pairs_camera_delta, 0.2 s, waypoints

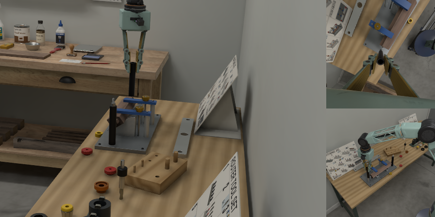R -130 -179 2111, -6 95 31, -97 2 -25, 25. Camera 1558, 6 -95 -30

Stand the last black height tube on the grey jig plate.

position x=-2 y=+38 z=+12 rotation rx=+0.2 ry=+0.1 rz=-0.3 grip=-25
